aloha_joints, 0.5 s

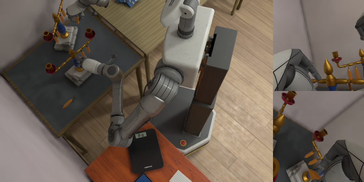R joints 95 56 -110 111 43 -41 66, 697 -134 304, 14 -17 -97, 82 57 2, 4, tips 16 36 134, 17 65 136, 7 48 67, -11 46 61. L joints 24 36 -62 117 -41 -67 107, 593 76 244, 66 -32 -68, -75 -24 -62, 16, tips 15 -28 134, 17 -74 136, 7 -47 80, -11 -44 71. Torso joints 816. Base. Camera -29 705 1702, 17 -34 -92, -95 -31 -7
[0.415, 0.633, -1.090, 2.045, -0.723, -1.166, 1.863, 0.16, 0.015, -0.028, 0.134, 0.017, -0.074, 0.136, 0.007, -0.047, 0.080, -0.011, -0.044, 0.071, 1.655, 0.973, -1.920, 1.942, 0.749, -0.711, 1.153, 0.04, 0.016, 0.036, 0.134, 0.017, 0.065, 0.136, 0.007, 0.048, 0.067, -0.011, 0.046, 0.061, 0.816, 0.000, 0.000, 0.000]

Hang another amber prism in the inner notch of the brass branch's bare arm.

[0.471, 0.592, -1.149, 1.958, -1.034, -1.228, 1.771, 0.16, 0.015, -0.029, 0.134, 0.017, -0.074, 0.136, 0.007, -0.047, 0.080, -0.011, -0.044, 0.071, 1.782, 0.781, -1.837, 1.899, 1.003, -1.020, 1.462, 0.00, 0.018, 0.051, 0.130, 0.019, 0.050, 0.131, 0.007, 0.048, 0.068, -0.011, 0.045, 0.061, 0.815, 0.000, 0.000, 0.000]
